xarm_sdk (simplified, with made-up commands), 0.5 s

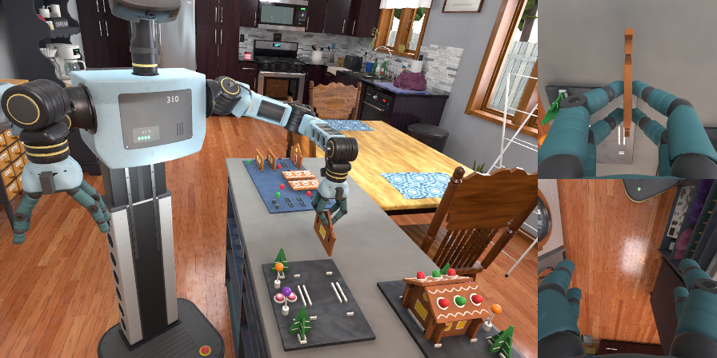R 332 -290 290, 0 0 -100, 36 93 0, 112, tips 19 -66 131, 19 66 131, -19 66 131, -19 -66 131. L 452 349 136, -4 0 -100, 49 87 -2, 2, tips 19 10 130, 19 -9 131, -19 -9 131, -19 9 130. Base. Camera 935 -371 653, -65 63 -43, 67 74 8
right.set_servo_cartesian([331.6, -289.5, 290.3, -179.8, -0.1, 159.1])
right.set_gripper_position(850)
right.move_thumb(18.6, -65.9, 131.1)
right.move_index(18.6, 65.8, 131.2)
right.move_middle(-18.6, 65.8, 131.2)
right.move_ring(-18.6, -65.8, 131.2)
left.set_servo_cartesian([452.5, 349.2, 136.3, -178.9, -2.3, 150.6])
left.set_gripper_position(17)
left.move_thumb(18.6, 9.6, 130.2)
left.move_index(18.6, -8.8, 130.6)
left.move_middle(-18.6, -9.0, 130.5)
left.move_ring(-18.6, 9.4, 130.4)
base.move(0.0, 0.0, 0.0)

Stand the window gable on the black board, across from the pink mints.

right.set_servo_cartesian([331.8, -290.0, 290.0, -180.0, -0.2, 159.1])
right.move_index(18.6, 65.7, 131.2)
right.move_middle(-18.6, 65.7, 131.2)
right.move_ring(-18.6, -65.7, 131.2)
left.set_servo_cartesian([571.3, 265.6, 134.6, -179.4, -2.2, 149.5])
left.set_gripper_position(0)
left.move_thumb(18.6, -3.0, 124.4)
left.move_index(18.6, 12.9, 118.8)
left.move_middle(-18.6, 11.8, 119.3)
left.move_ring(-18.6, -12.0, 119.1)
base.move(0.0, 0.1, 0.0)
